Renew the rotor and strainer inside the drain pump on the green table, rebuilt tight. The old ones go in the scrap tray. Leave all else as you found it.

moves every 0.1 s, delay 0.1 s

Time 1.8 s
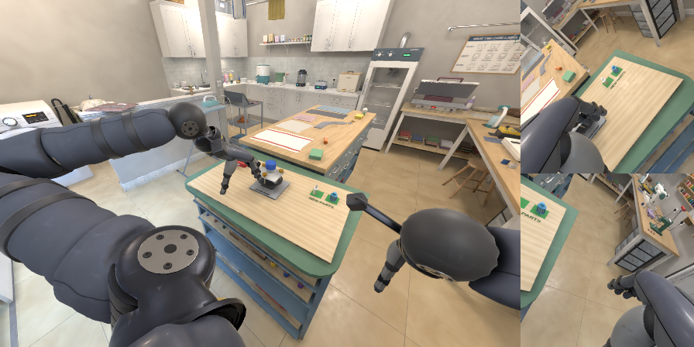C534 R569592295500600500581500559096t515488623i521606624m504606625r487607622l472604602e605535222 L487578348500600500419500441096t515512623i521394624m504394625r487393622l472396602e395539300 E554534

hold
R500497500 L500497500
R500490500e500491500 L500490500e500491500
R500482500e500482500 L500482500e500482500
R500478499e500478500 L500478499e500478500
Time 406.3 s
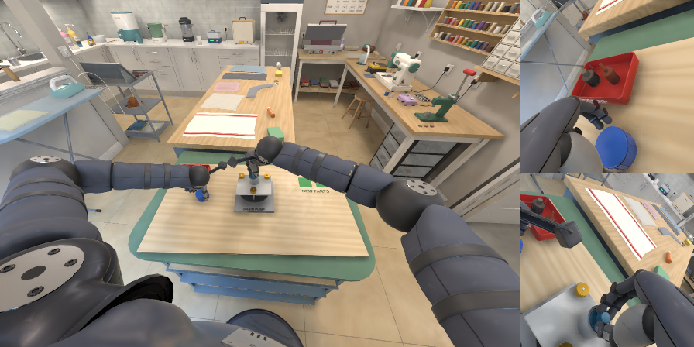C546 R494622365501600504463497593007t515536624i524558625m506558625r490543556l478541551e566567291 L436652365500600500566500425067t515494625i524413626m506413625r490460566l479461560e390568309 E522546

hold
hold
R500501500500501500500t500511496i499496499m500493497 Lt500497500i500503500m500504500
R500501500500503500500t500504499i500498500m500497499 Lt500489500i500511500m500512500
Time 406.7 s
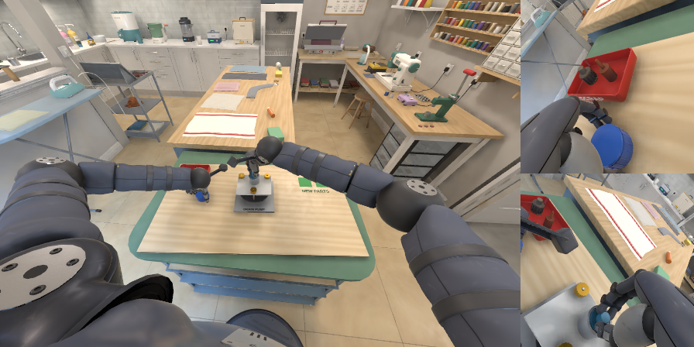C546 R494622365501600504464497593007t515536624i524558625m506558625r490543556l478541551e566567291 L436654365500600500566500425067t515494625i524413626m506413625r490460566l479461560e391569309 E522546

R500500500500503500500t500499500i500501500m500501500 Lt500489500i500511500
R500501500500503500500t500498500i500502500m500502500 Lt500491500i500504500m500505500
Rt500497500i500504500m500503500 Lt500501500i500500499
R500499500500502500500t500496500i500505500m500504500 Lt501488498i499506499m500506498r500500498l500500499
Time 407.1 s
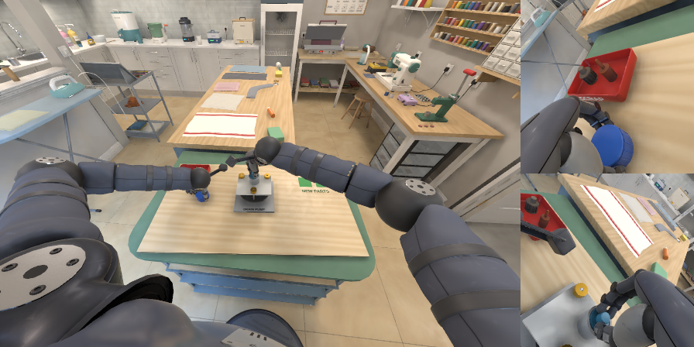C546 R494622365501600504468497595012t515534624i524560625m506561626r490543556l478541551e566567291 L436654365500600500566500425050t515486625i524421626m506421626r490460566l479461560e391569309 E522546

R501490500500502500500t500486500i500513500m500513500r500498503l500499502 Lt502476495i499513498m500513496r500500497l501500497
R504483499t500475500i500520501m500520500r500496505l500498505 Lt503467491i498517497m500517495
R515484499500503500500t500473500i500525501m500525500r500499505l500499504 Lt502468492r500500497l501499497
R528490499499505500500t500474500i500527500m500526500r500499503 Lt502467491i498519496m499519495r500500497l501500497
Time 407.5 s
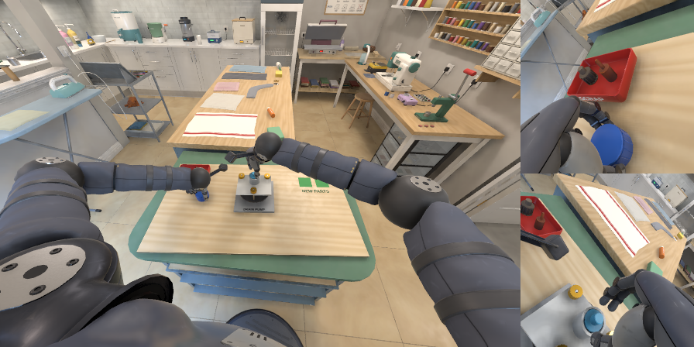C546 R497617365502600504471497596054t515512624i524581626m506580626r490540560l478540555e569564291 L436654365500600500566500425046t516484624i524423625m506422625r490460563l479461557e391569309 E522546

R540495499499506500500t500476499i500525499m500526500r500500502l501500502
R548499499499507501500m500518499r500500502 Lt502469492i499517497m500517496r500500497l500500498
R550501499499508501500m500509499r500500502l500500502 Lt501473494i499514498m500514497l500500498
R550502499499508500500r500500502l500500502 L501498499t500479496i499511499m500512498r500499497l500500498
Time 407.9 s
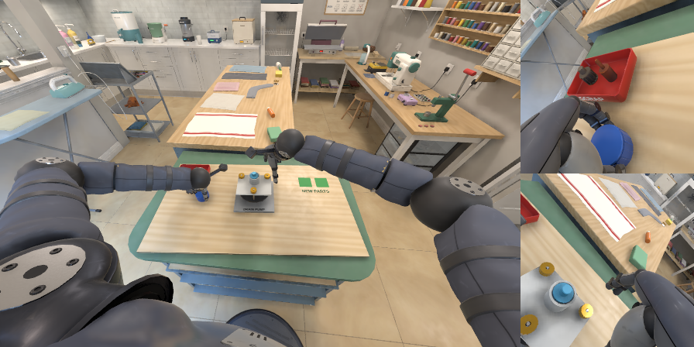C546 R516616365501600502482498598096t515488623i524605624m506606625r490541563l478540557e583563287 L436654365500600500566500425046t515485624i524424625m506423625r490460559l479460554e391569309 E522546

R549503499499508500500r500500502 L502490499500499500500t500484497i499508499m500509498l500499498
R549504498499508500500r500500502e529506485 L506480500500498500500t500488498i499507499m500508498
R550505498499508500500r500500502l501500501e528506484 L517471501500494500500t500491499i499505499m500506498r499499499
R551505499500507500500e527501484 L530467501500491500500t500490499m500507498l500499499
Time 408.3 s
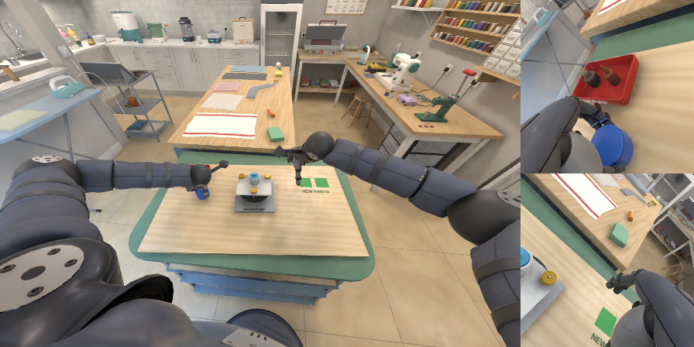C546 R538618364501600501494499600096t515488623i524605624m506606625r490541565l478540559e596564281 L440647365500600500569500428048t515486624i524424625m506423625r490459557l479460552e392568310 E522546

R551506499500507500500l500499501e525500484 L537466501500488500500t501483498i499507499m500509498r499499499
R550506499499508501500e523502483 L540465501500487500500t501474495i499511498m500512497r500498499
R549506499499508501500 L541466501500487501500t502469493i499514497m500515496
R548506499500508500500 L542468501500486501500t502470493
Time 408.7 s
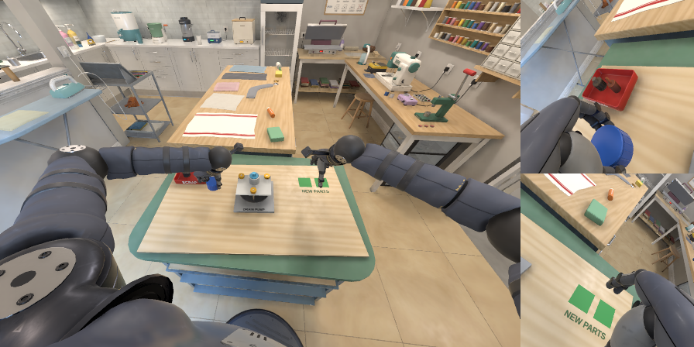C546 R560620363500600500505500600096t515488623i524605624m506606625r490540566l478539560e606565273 L457632365500600500582500442046t514485624i524424625m506424625r490457556l478459551e404568321 E522546

R541505499500507500500 L543469500500486500500t502472494e543492526
R531504500499505500500 L542469500499486500500t502474494i498513498m500514496e543481524
R517502500 L543470501499486500500t502476495i498511498m500513496e546472522
L544472501500486500500t501478496i498510498m500512497e551470519
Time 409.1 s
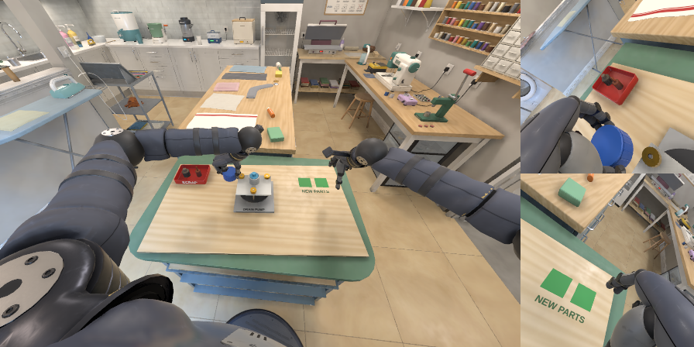C546 R574622363500600500513500599096t515488623i524605624m506606625r490540566l478539560e611565269 L475618365500600500592500461046t515485624i524424625m506424625r490457556l478459551e423561331 E522546

Re500500500 L543474501500486500500t501481497i499509499m500511498e550468514
L540479501500487500500t501482497m500510498e546470508
L529491501500490500500i499508499e536481504
L517502500500494499500t501483498e523490502
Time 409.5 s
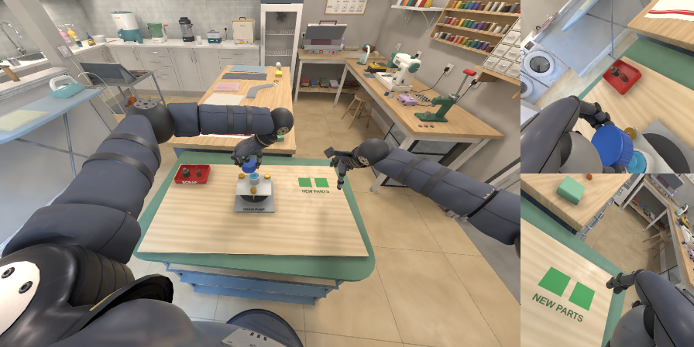C546 R574622363500600500513500599096t515488623i524605624m506606625r490540566l478539560e611565269 L492610366499600500598501479047t515486624i524424626m507423626r490457556l478459551e443549335 E522546

R499499500 L507504500t501484498m499509498e508494500
hold
Lt502481497m500510497
Lt502480497i499509499
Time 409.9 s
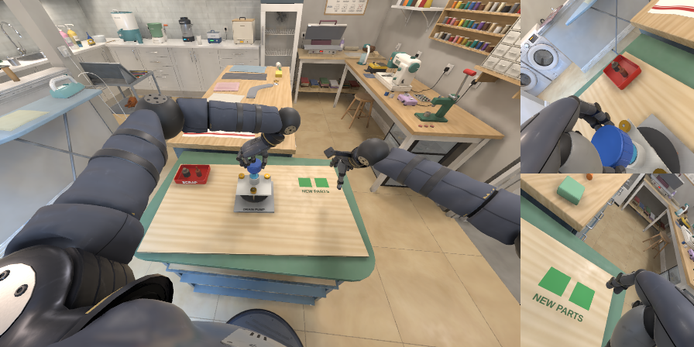C546 R574622363500600500513500599096t515488623i524605624m506606625r490540566l478539560e611565269 L494611366500600500598500481047t515486624i524424625m506424626r490457556l478459551e446548335 E522546

Lt502479496m500511497
Lt501478496i499510498
hold
Lt501479497
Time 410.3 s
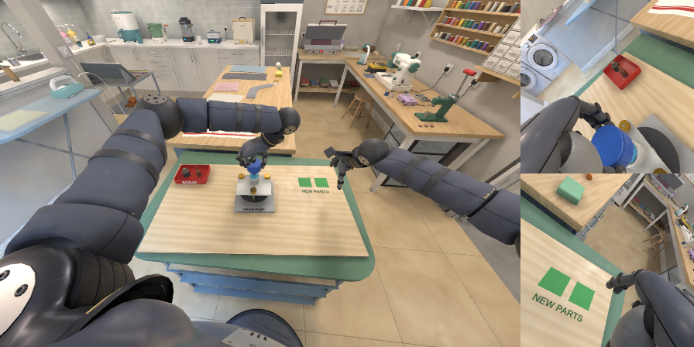C546 R574622363500600500513500599096t515488623i524605624m506606625r490540566l478539560e611565269 L494611366500600500598500481047t515486624i524425626m506424625r490457556l478459551e445548335 E522546

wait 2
Lt501478496
hold
L500501500
L499506499e501499500
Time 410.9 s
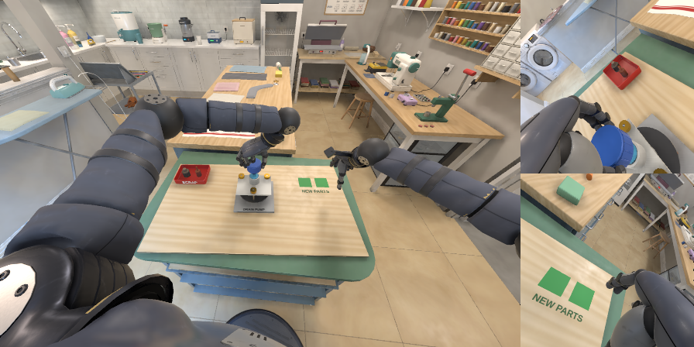C546 R574622363500600500513500599096t515488623i524605624m506606625r490540566l478539560e611565269 L494611366500600500598500481047t515486624i524425625m506424625r490457556l478459551e446548335 E522546

L499512499e503497500
L500516499e505496500
L500518500e506497500
L500515500e505498500
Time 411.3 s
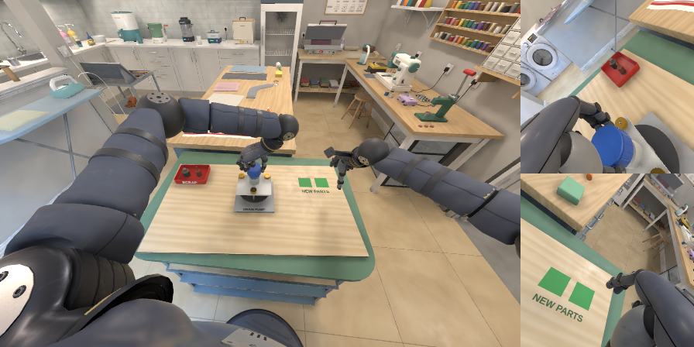C546 R574622363500600500513500599096t515488623i524605624m506606625r490540566l478539560e611565269 L494618365500600500598500481047t515486624i524425625m506424625r490457556l478459551e447547335 E522546

L500511500
L500508500
L499507500
hold
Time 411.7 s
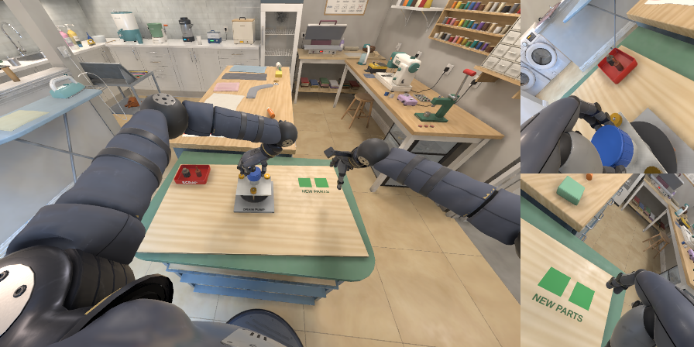C546 R574622363500600500513500599096t515488623i524605624m506606625r490540566l478539560e611565269 L494622366500600500598500481047t515486624i524425625m506424625r490457556l478459551e448548335 E522546

hold
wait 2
Lm500511497
L500500500500504500500
L500500500500516500500
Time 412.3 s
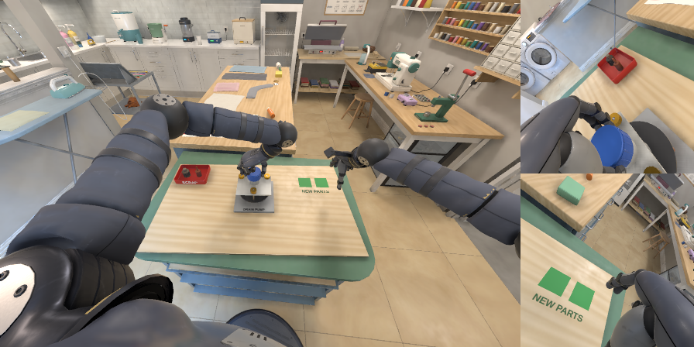C546 R574622363500600500513500599096t515488623i524605624m506606625r490540566l478539560e611565269 L494622366500600500598500479047t515486624i524425625m506424625r490457556l478459551e448548336 E522546

L500501500500529500500
L500501501500542500500e477489497
L500501501500551500500
L501501500500555500500e460488492
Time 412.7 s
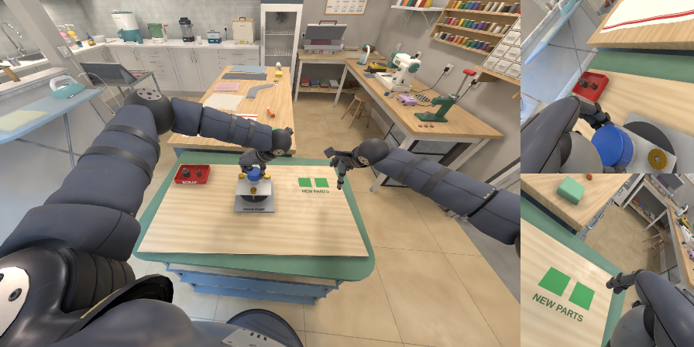C546 R574622363500600500513500599096t515488623i524605624m506606625r490540566l478539560e611565269 L494622366500600500569500428047t515486624i524425625m506424625r490457556l478459551e438543334 E522546

L501501500500555500500
L501501500500555500500t501476496i499510498e454495487
L501501500500555500500
L501501499500554500500e459498483
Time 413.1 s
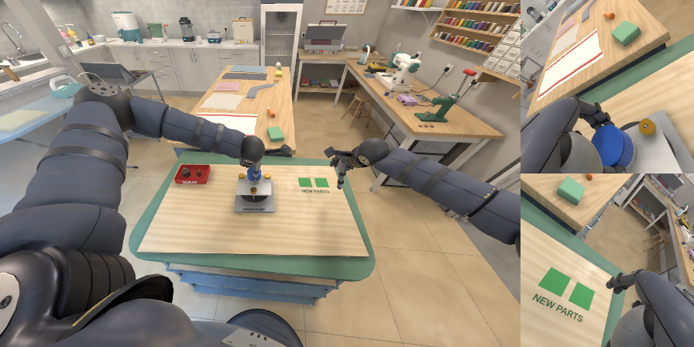C546 R574622363500600500513500599096t515488623i524605624m506606625r490540566l478539560e611565269 L495622366500600500503500400047t515486624i524425625m506424625r490457556l478459551e424541331 E522546

L500501499500551500500
L500501499500542499500e479495488
L500501499499531499500e494489494
L500501500499525500500
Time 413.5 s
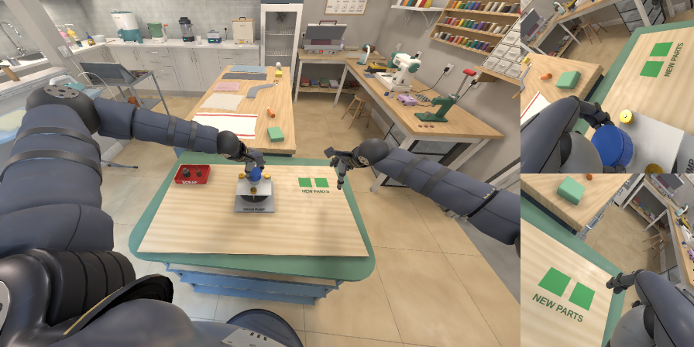C546 R574622363500600500513500599096t515488623i524605624m506606625r490540566l478539560e611565269 L495622365500600500434499425046t515485624i524424625m506423625r490457556l478459551e410538324 E522546

L500501500500524500500
L499500500500524500500e497502499
L499501500500523500500e492516499
R499500500 L499501500500524500500e491526500
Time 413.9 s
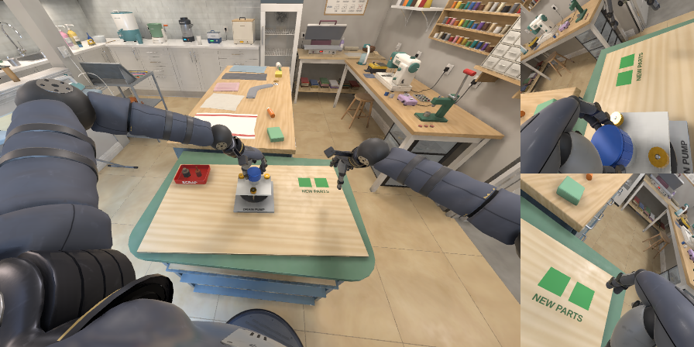C546 R574622363500600500513500599096t515488623i524605624m506606625r490540566l478539560e611565269 L494622365500600499412499452046t515485624i524424625m506424625r490457556l478459551e409539323 E522546

L499500500500525500500
L499501500500525500500
L499501499500529500500
L499501499500536500500
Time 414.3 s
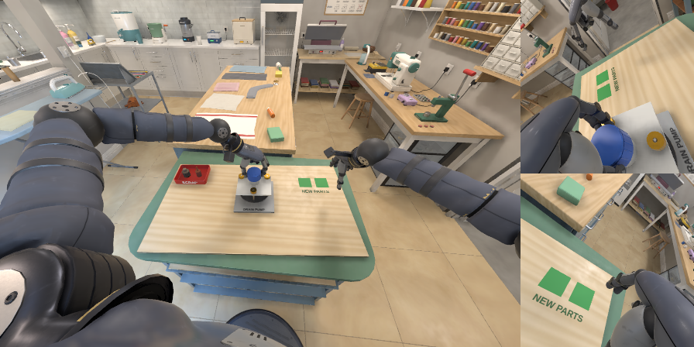C546 R574622363500600500513500599096t515488623i524605624m506606625r490540566l478539560e611565269 L494622365500600500401500484046t515485624i524424625m506423625r490457556l478459551e407547324 E522546

L499501499500541500500t500478496i498511498m500512497e521514512
L499501499501547500500
L499501499501553501500
L499501500500556501500e550510518
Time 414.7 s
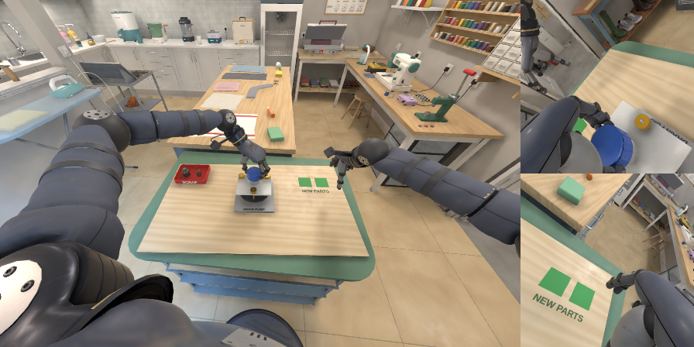C546 R574622363500600500513500599096t515488623i524605624m506606625r490540566l478539560e611565269 L494622365500600501417499556046t514485624i524424625m506423625r490457556l478459551e420555330 E522546

L499501500500556500500
L499501500500556500500e553503511
L499501500500556501500
L499501500501557501500e546497504
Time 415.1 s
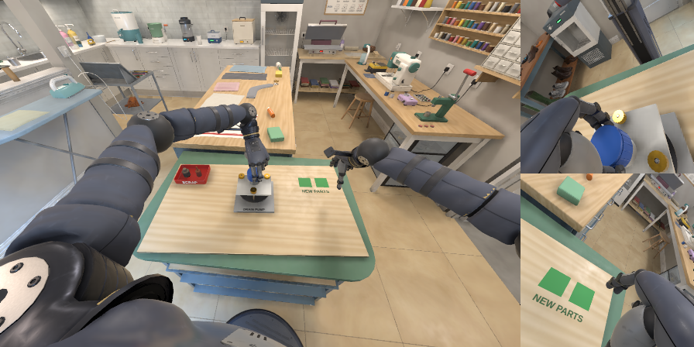C546 R574622363500600500513500599096t515488623i524605624m506606625r490540566l478539560e611565269 L494623365501600500487500599046t514485624i524424625m506423625r490457556l478459551e443557335 E522546

R501500499 L499501500501556501500
L499501500501548501500t501477496m500513497
L500501500501537501500e515492500
L500501500501522501500m500512497
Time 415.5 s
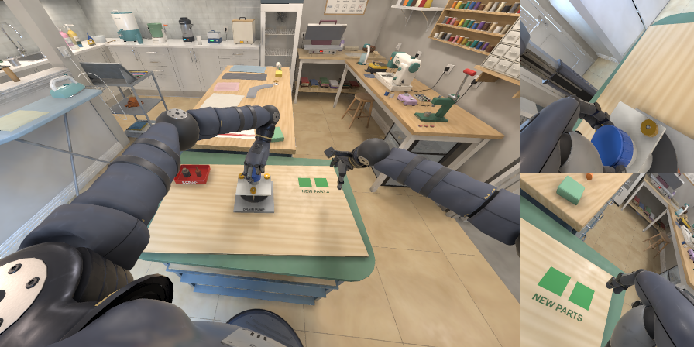C546 R574622363500600500513500599096t515488623i524605624m506606625r490540566l478539560e611565269 L494623365501600500555500584046t515486625i524424625m506424625r490457556l478459551e454555336 E522546

hold
hold
hold
R500500500
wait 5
Lt499477496
Lt498478496i499510499m500511497
Lt499489499i500505500m500505499
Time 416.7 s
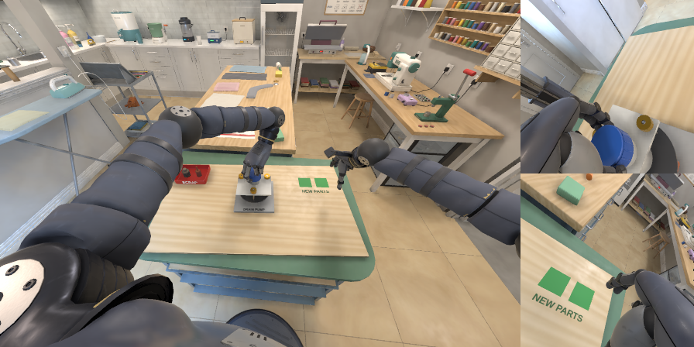C546 R574622363500600500513500599096t515488623i524605624m506606625r490540566l478539560e611565269 L494623365501600500560500580046t516486625i524425625m506424625r490457556l478459551e455554336 E522546

L501501500500499501500t501500500i500499500m500500501
L501501500500495501500t500502500i500498500m500498500
R500500500 L501501501501490500500t500502500i499497500m500497500
L500501501501477500500t500503500i499496500m500496500
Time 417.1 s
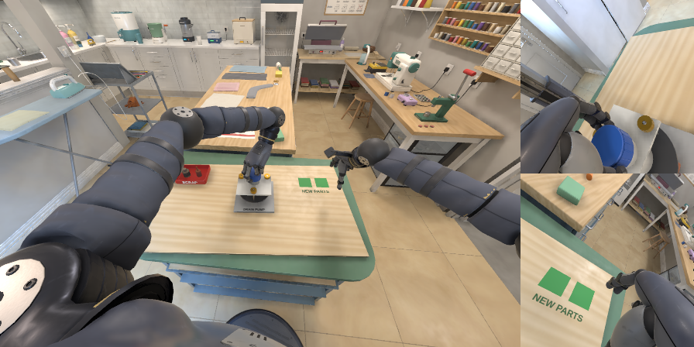C546 R574622363500600500513500599096t515488623i524605624m506606625r490540566l478539560e611565269 L494623365500600499558501581050t516488625i524423625m506423626r490457556l478459551e455555336 E522546

L500500501501460500500t500504500i500494500m500494500r500501502l500501501
L499500501501450500500t500502500i500495500r500503504l500501503e472503500
L499500500500447500500i500497500r500502506l501503504
L499499500500446500500r500501503l501501505e455499496
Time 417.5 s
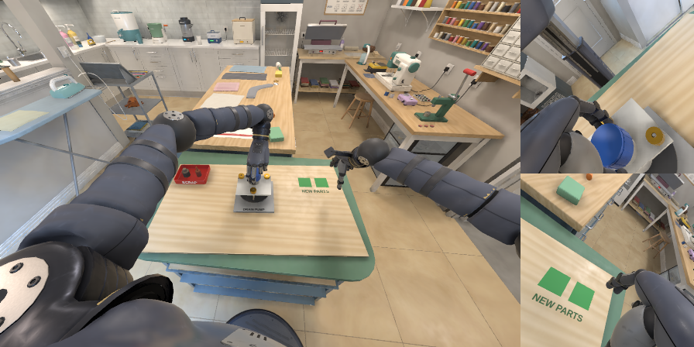C546 R574622363500600500513500599096t515488623i524605624m506606625r490540566l478539560e611565269 L494623365500600500499500600060t516491625i524416625m506416626r490459559l478460553e444557335 E522546

R499499500 L499499500500446499500r500500502
L499499500500447499500r500500502l500500502e446496488
L499499500500447500500t500499500l500500502
R501500499 L500499500501447500500r500500502e451491483
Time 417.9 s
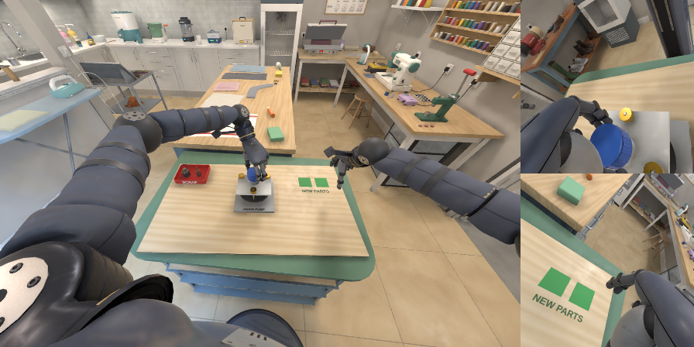C546 R574622363500600500513500599096t515488623i524605624m506606625r490540566l478539560e611565269 L494623365499600499427500568060t515491625i524416625m506416626r490460563l479461557e423556331 E522546

L500500499501447499500r500500502l500500502
L501499499501452499500r500500502e467483483
L501499499501460499500r500500502
R500500500 L501499499501465499500e489478492
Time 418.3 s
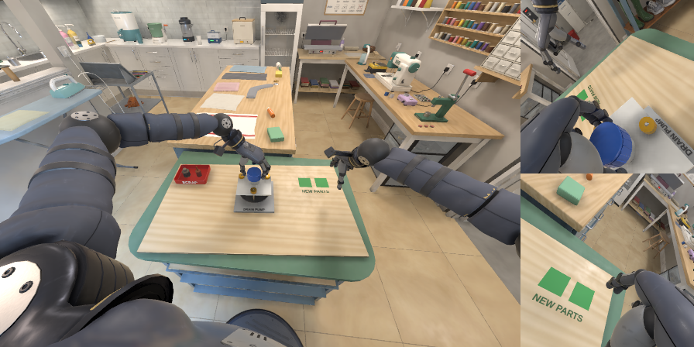C546 R574622363500600500513500599096t515488623i524605624m506606625r490540566l478539560e611565269 L494623366499600500400499500059t516490625i524416625m506416626r490460565l478461559e409549325 E522546

L500500499500469500500
L500499499500472500500e503475498
L500500499500474500500e504482499
L501500499500476499500e500495499
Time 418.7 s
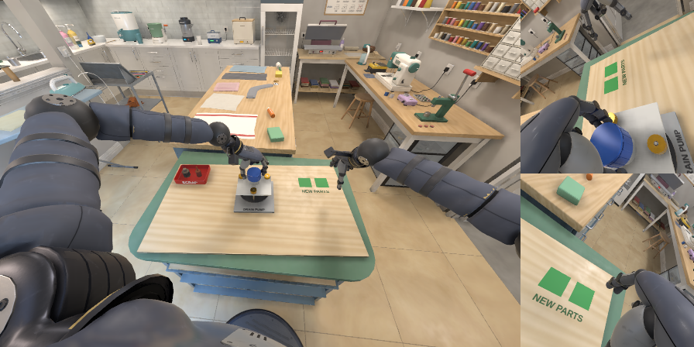C546 R574622363500600500513500599096t515488623i524605624m506606625r490540566l478539560e611565269 L494623365499600500410499456059t516490625i524416625m506416626r490460566l478461559e408540323 E522546

L501500499500474500500e494512499
L500500500499468500500e495523501
L499500502500463500500e499528503
L500499501501458500500
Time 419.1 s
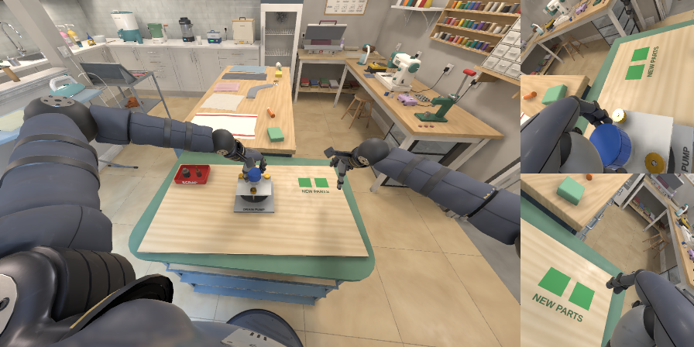C546 R574622363500600500513500599096t515488623i524605624m506606625r490540566l478539560e611565269 L494623365500600499432499427059t516490625i524416625m506416626r490460566l478461559e407545323 E522546

L501499501501452500500
L502499501500448500500
L501500500500447500500e543503519
L501500500500447501500
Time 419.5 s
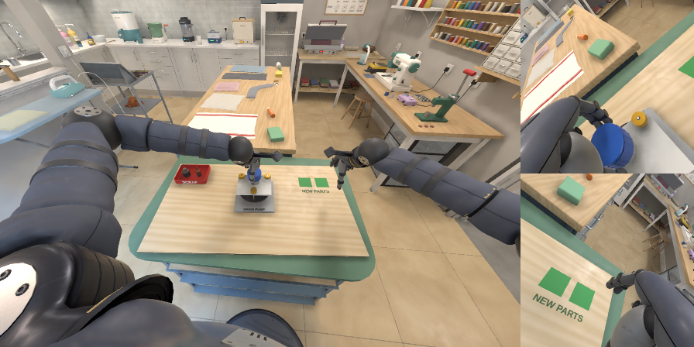C546 R574622363500600500513500599096t515488623i524605624m506606625r490540566l478539560e611565269 L494623365501600500506500400059t516490625i524416625m506416626r490460566l478461559e420552330 E522546

Re500501500 L500501500499447501500e548502515
L500501499499446501500
L500499499500446501500e542507508
Re500500500 L501500499499451501500e537499505
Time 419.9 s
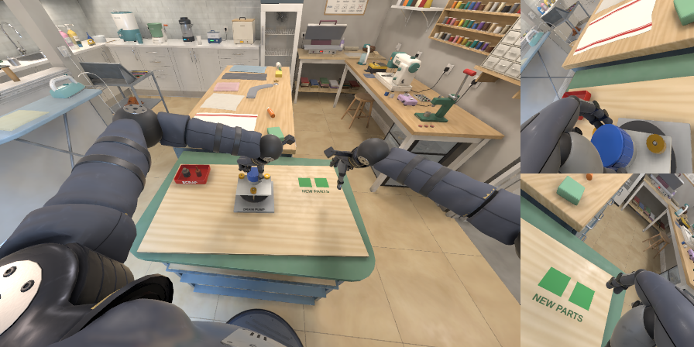C546 R574622363500600500513500599096t515488623i524605624m506606625r490540566l478539560e611565269 L494623365501600500576500435059t516490625i524416625m506416626r490460566l478461559e439554335 E522546

L501500500499460500500e532489502
L500499500500472500500e522487501
L500499499500487500500
L500500500500497500500
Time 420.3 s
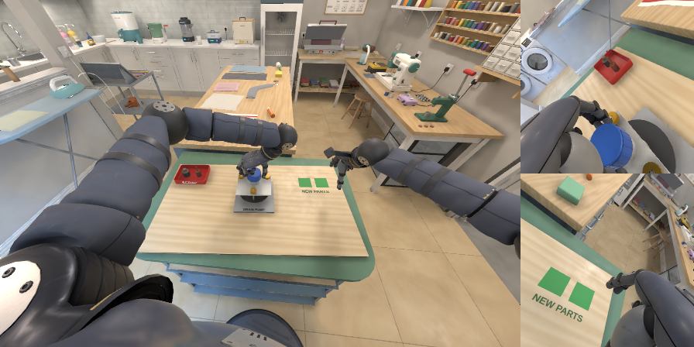C546 R574622363500600500513500599096t515488623i524605624m506606625r490540566l478539560e611565269 L494623365500600500598500482059t516490625i524416625m506416626r490460566l478461559e448551336 E522546

L499500500
hold
L500500500
Lt499496500i500505500m500505500
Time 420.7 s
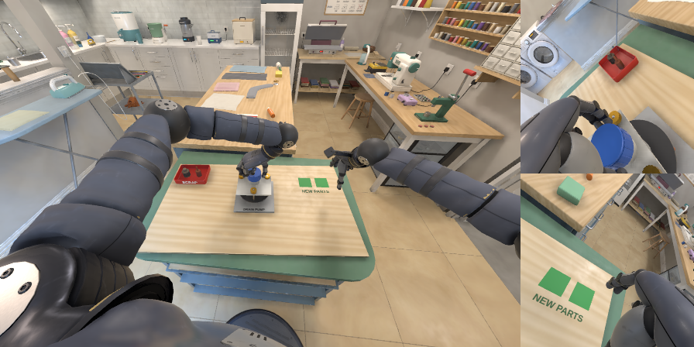C546 R574622363500600500513500599096t515488623i524605624m506606625r490540566l478539560e611565269 L494623365500600500599500483059t516490625i524416625m506416626r490460566l478461559e448551336 E522546

L500500500500501500500
L500500500500502500500t500496500i500505500m500505500
L500499500500503500500t500496500i500505500m500505500
L500499500500503500500t500496500
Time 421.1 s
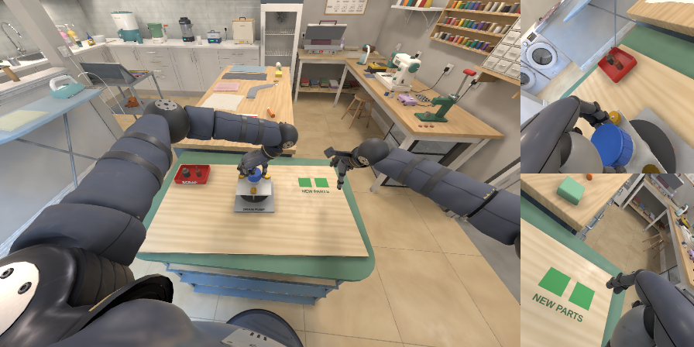C546 R574622363500600500513500599096t515488623i524605624m506606625r490540566l478539560e611565269 L494623365500600500598500480051t515487625i524421625m506421626r490460566l478461559e448551336 E522546

L500500500500503500500t500492499m500504499r500500499
L500500500500507500500t501478496i499509499m500510497r500500497l501499498
L500500499500518500500t502467492i499516497m500515495
L500500500500531500500t502466491m500516495r500500497l501499497e483488498
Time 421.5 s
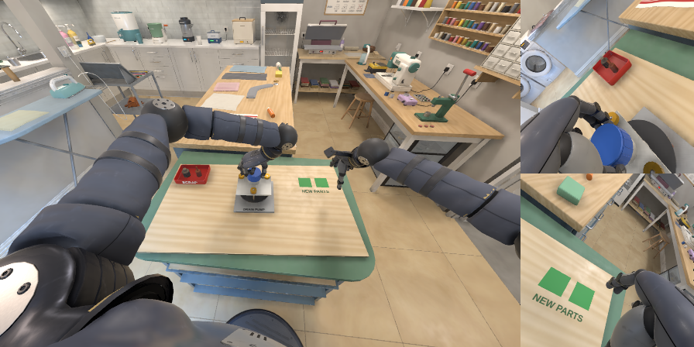C546 R574622363500600500513500599096t515488623i524605624m506606625r490540566l478539560e611565269 L494623365500600500594500466047t515484624i524422626m506422625r490460564l479460558e446550335 E522546

L499500500500544500500t502466490i498519496m500519494r500500497
L499499500500552500500t502467491i498518496m499518495l500500498
L499500500500554500500t502470493i498516497m499516496r500500497l500500498e457488491
L499500500500555499500t502474494i499514497m500514496l500500498
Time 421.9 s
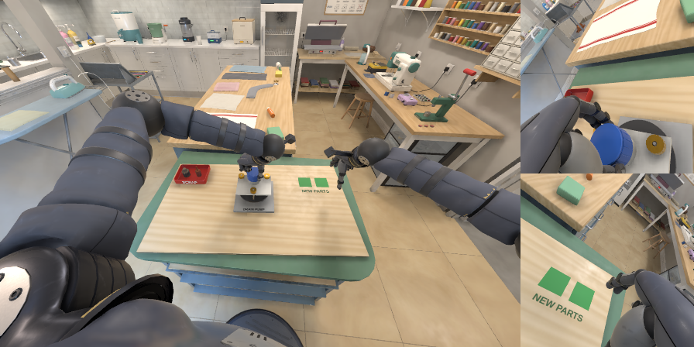C546 R574621363500600500513500599096t515488623i524605624m506606625r490540566l478539560e611565269 L494623365500600500547500412046t515484624i524423625m506423625r490460561l479460555e432544333 E522546

L498500499500555500500t501479496i499511498m500511497r500499497l500499498e452494485
L498500499500555500500t500485498i499508499m500508498r500499497l500499498
L499500499500553499500t499488498i499507499m500507498l500499498e461498482
L498500499500549499500t498489499i499506500m500507499l500499498
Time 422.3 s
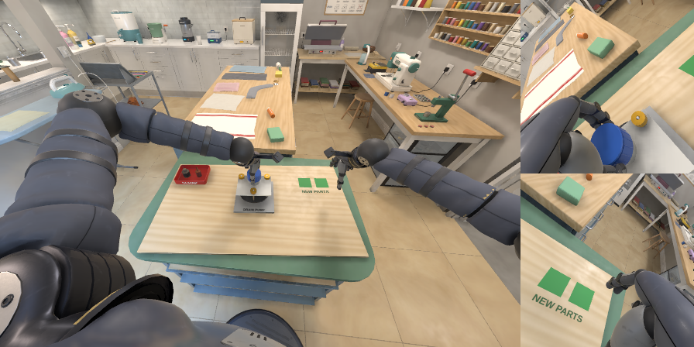C546 R574622363500600500513500599096t515488623i524605624m506606625r490540566l478539560e611565269 L494623365499600499476499403047t516485625i524422625m506423625r490459558l478459553e417543328 E522546

L498500499500539499500t499485498i499509499m500509498r499499499e483492489
R500499500 L499500500500529499500t500477496i499514498m500514497
L499500500500524500500t501472493i498518497m500517495r500498499
L498500500500523500500i498517497
